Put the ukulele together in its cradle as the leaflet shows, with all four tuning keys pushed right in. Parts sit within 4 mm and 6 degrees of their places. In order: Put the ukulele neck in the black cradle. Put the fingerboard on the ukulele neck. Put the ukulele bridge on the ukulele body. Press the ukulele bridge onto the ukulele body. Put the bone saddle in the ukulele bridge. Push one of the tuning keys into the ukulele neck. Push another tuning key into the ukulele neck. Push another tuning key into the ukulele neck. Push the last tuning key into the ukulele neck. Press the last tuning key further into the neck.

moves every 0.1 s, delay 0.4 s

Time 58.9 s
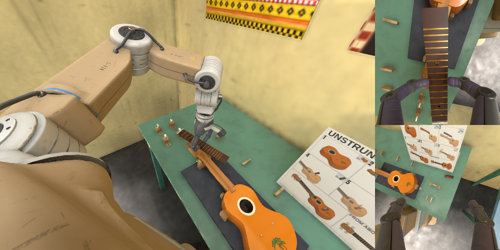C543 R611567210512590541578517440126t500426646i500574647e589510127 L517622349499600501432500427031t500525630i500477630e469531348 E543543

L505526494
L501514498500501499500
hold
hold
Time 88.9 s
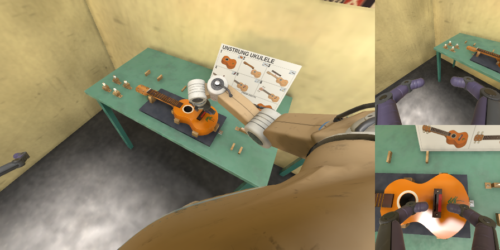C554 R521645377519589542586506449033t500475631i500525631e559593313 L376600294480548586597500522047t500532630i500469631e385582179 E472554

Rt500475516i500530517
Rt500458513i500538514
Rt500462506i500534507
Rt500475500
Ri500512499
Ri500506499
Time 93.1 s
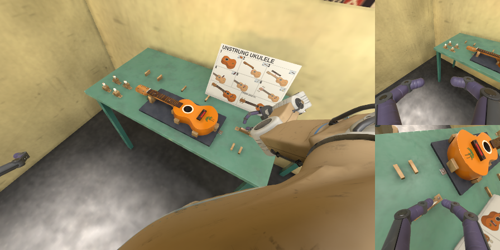C554 R577658362441580514470462588016t500483646i500516646e563596309 L375600294480548586597500522047t500532630i500469631e384582179 E472554

R507501498489524519500
R505502499492519517500
R504503500494514513500
R502502500496508508500
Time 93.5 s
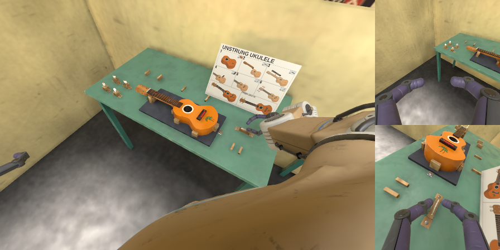C554 R579658361430565529519477595016t500483646i500516646e570594311 L375600294480548586597500522047t500532630i500469631e384582179 E472554

R501500500498504503500
hold
R500499499500500500500
hold
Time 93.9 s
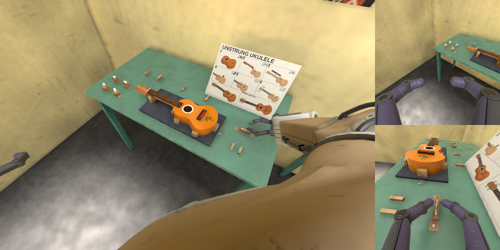C554 R581659362426551543549497587016t500483646i500516646e577592311 L375600294480548586597500522047t500532630i500469631e384582180 E472554

hold
hold
hold
hold
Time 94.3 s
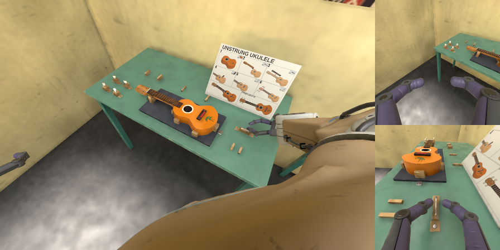C554 R582660362426550545552500585016t500483646i500516646e578592311 L375600294480548586597500522047t500532630i500469631e384582180 E472554

R499498498
hold
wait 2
R498508499
R496517500
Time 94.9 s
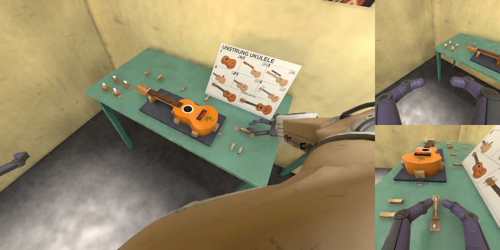C554 R582660362426550545552500586016t500483646i500516646e578592311 L375600294480548586597500522047t500532630i500469631e384582180 E472554

R495519501500500499500
R496515502
R497508501
hold
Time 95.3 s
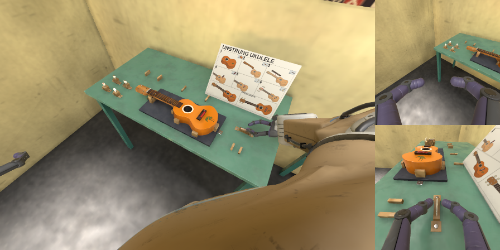C554 R581662362425549545552500586016t500483646i500516646e579592311 L375600294480548586597500522047t500532630i500469631e384582180 E472554

hold
hold
Rt500506500i500495500
hold
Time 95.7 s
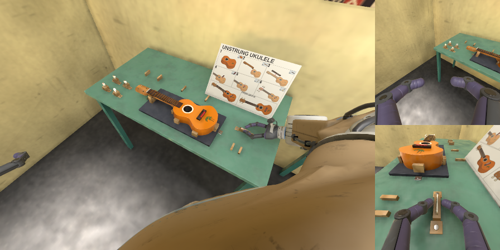C554 R579668363426550545552500586016t500483646i500516646e584591309 L375600294480548586597500522047t500532630i500469631e384582180 E472554

Rt500506500
Rt500506500i500495500
Rt500506500i500495500
Ri500495500
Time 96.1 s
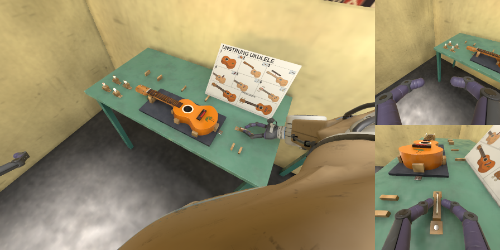C554 R579668363426550545552500586011t500486646i500514647e584591309 L375600294480548586597500522047t500532630i500469631e384582180 E472554

R500498499t500502499i500498499
R500495498t500505497i500493496
R500490499t500506496i500491495
R500487499t500507497i500491496
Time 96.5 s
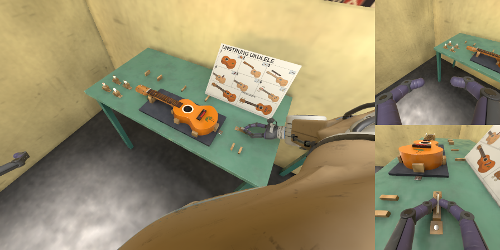C554 R579668363426550545552500586001t500493647i500510647e584591309 L375600294480548586597500522047t500532630i500469631e384582180 E472554

R500486499t500506498
R500486499
R499486499i500492497
R500490499
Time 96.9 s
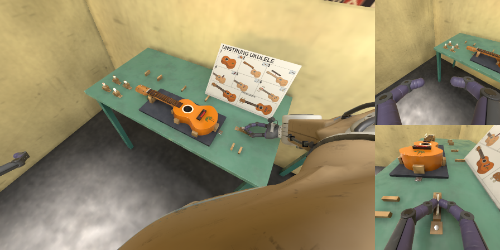C554 R579666363426550545552500585000t500493646i500509646e582592310 L375600294480548586597500522047t500532630i500469631e384582180 E472554

hold
hold
hold
R496488500503491494500
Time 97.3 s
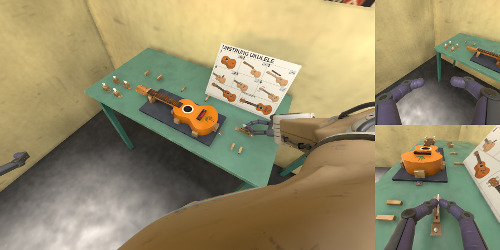C554 R579660363426551545552500585000t500494646i500509646e576592312 L375600294480548586597500522047t500532630i500469631e384582180 E472554

R491478502506482488500
R485476505508476484500
R483479505509473482500
R483484505510471481500
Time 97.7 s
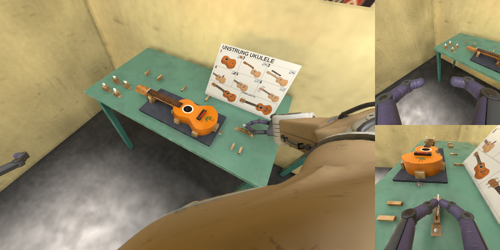C554 R579660362426551544551499586000t500494646i500509646e576592312 L375600294480548586597500522047t500532630i500469631e384582180 E472554

R484487504510470482500
R484489504510469483500
R485491504510470484500
R483492504510470484500
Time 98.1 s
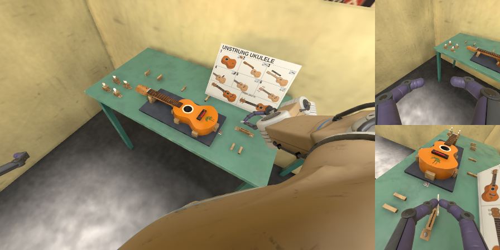C554 R573651364429567522510479597000t500494646i500509646e565594311 L375600294480548586597500522047t500532630i500469631e384582180 E472554

R483492504510470484500
R484492503510470485500
R484493503509469486500
R484494503508468486500
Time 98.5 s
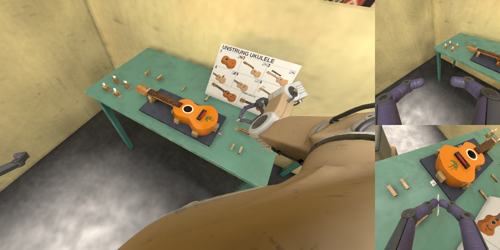C554 R567648366441580505466470589000t500494646i500509646e562595311 L375600294480548586597500522047t500532630i500469631e384582179 E472554

R484494504508469486500
R483494504508468486500
R483494503507467487500
R484495502506468487500
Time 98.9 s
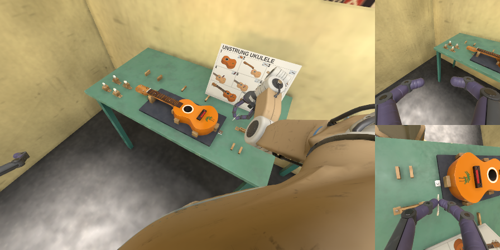C554 R561646367461592493426472561000t500494646i500509646e558596309 L375600294480548586597500522047t500532630i500469631e384582179 E472554

R484495502506468487500
R484496502506468487500
R484496503505467487500
R484496503504468487500
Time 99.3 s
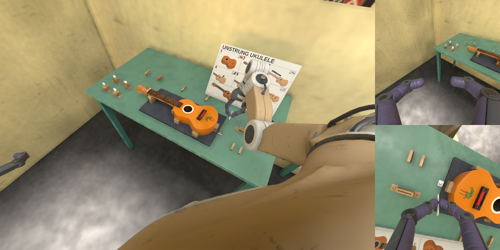C554 R554644369485598490402487517000t500494646i500509646e557597308 L376600294480548586597500522047t500532630i500469631e384582179 E472554

R484496503503467487500
R485497502503468487500
R485497502502467486500
R485497502501468485500
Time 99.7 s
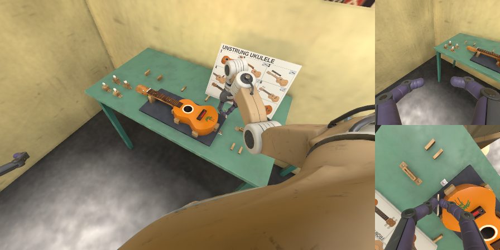C554 R548643371509600496405507469000t500494646i500509646e557597307 L376600294480548586597500522047t500532630i500469631e384582179 E472554

R484497502501468485500
R484498501500468484500
R485498502500468484500
R485498502499469484500
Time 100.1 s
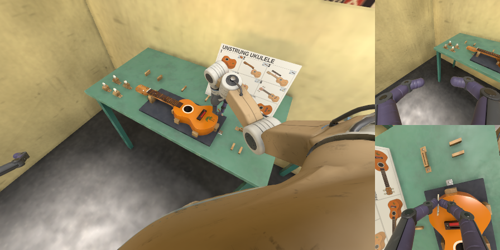C554 R541642372529595508433526431000t500494646i500509646e557596308 L376600294480548586597500522047t500532630i500469631e384582179 E472554

R485499502499470483500
R485499502498470482500
R485500502498469481500e497491509
R486501502497470480500
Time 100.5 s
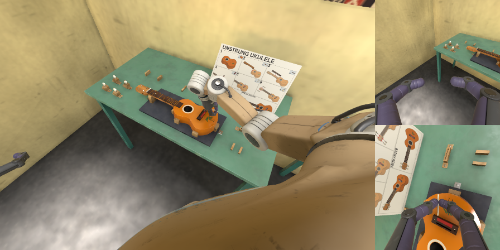C554 R535641374543587525478537410000t500494646i500509646e557594311 L376600294480548586597500522047t500532630i500469631e384582179 E472554

R486502502498471480500
R486503502498473480500
R486505502497473479500
R487507502497475479500
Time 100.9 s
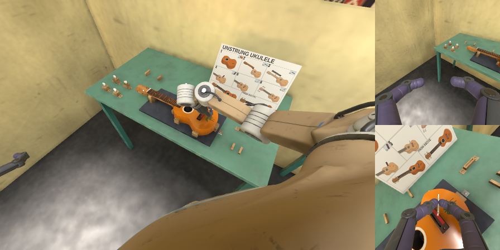C554 R528641375550574544530533410000t500494646i500509646e555591315 L376600294480548586597500522047t500532630i500469631e385582179 E472554

R488509501498477479500
R491512500498483484500
R494513500498488489500
R497509500499494495500
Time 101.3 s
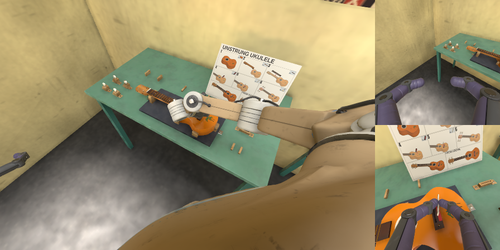C554 R522643377550560562570514430000t500494646i500509646e551587318 L376600294480548586597500522047t500532630i500469631e385582179 E472554

hold
hold
hold
hold
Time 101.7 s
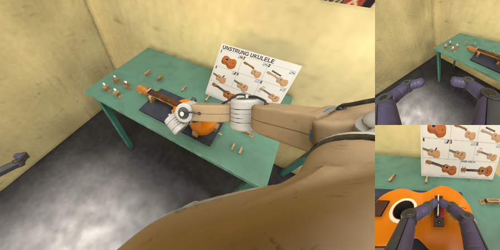C554 R518649378547551572585496447000t500494646i500509646e543584319 L376600294480548586597500522047t500532630i500469631e385582179 E472554

R502499499
R503499499
hold
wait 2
R502500500499500499500
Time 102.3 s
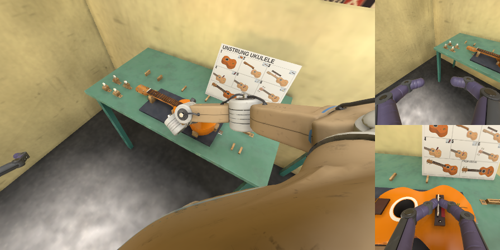C554 R518649378547551572585496447000t500494646i500509646e543584319 L376600294480548586597500522047t500532630i500469631e385582179 E472554

R501501500498501498500
R501502500
R501503500
R502504500
R502503499
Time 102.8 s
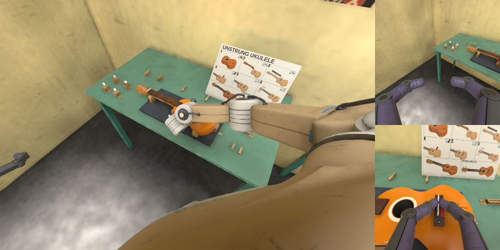C554 R518649378547551572585495447000t500494646i500509646e543584319 L376600294480548586597500522047t500532630i500469631e385582179 E472554

R501501499
hold
hold
hold
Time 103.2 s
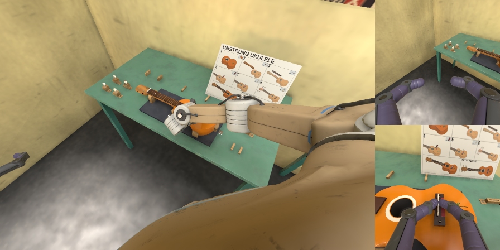C554 R518651378549552570584493447000t500494646i500509646e540584318 L376600294480548586597500522047t500532630i500469631e385582179 E472554

Rt500503499i500495499
Rt500501500i500499500
Rt500498500i500502500
Rt500496500i500504500
Rt500491499i500507499
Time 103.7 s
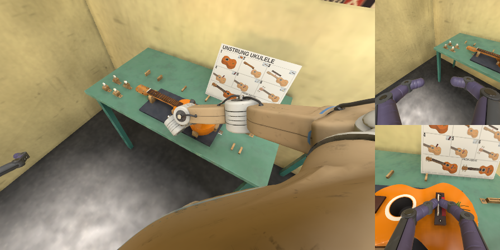C554 R518652378549552571584493447000t500494646i500509646e540584318 L376600294480548586597500522047t500532630i500469631e385582179 E472554

hold
Rt500495500i500502500
Rt500499500
hold
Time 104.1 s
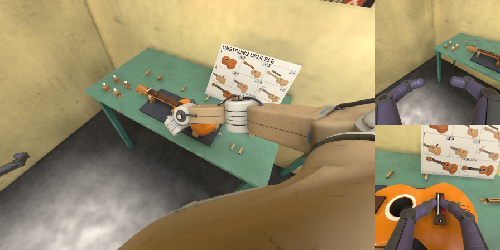C554 R518652378549552571584493447004t500491647i500512647e540584318 L376600294480548586597500522047t500532630i500469631e385582179 E472554

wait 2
R501492498
R500485497
R500480496
R499478494
R498480494
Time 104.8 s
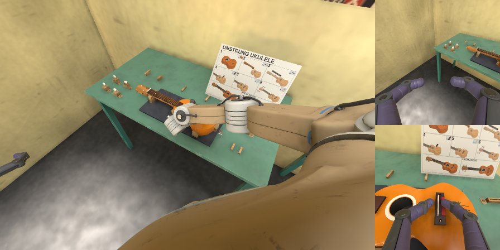C554 R518652378549552571584493447014t500485646i500515647e540584318 L376600294480548586597500522047t500532630i500469631e385582179 E472554

R499485496
R500492497
hold
R502499499
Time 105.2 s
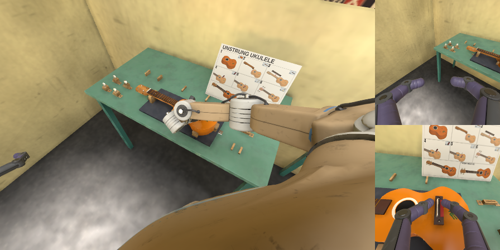C554 R517645377548552571585494447013t500485646i500515647e544584319 L376600294480548586597500522047t500532630i500469631e385582179 E472554

hold
hold
B502501501
B506503503
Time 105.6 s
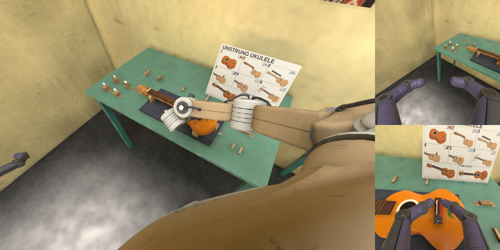C554 R516641376548552571584494447013t500485646i500515647e545585318 L376600294480548586597500522047t500532630i500469631e385582179 E472554

B510504504
B515506505
B519508507
B523511509
B527512510
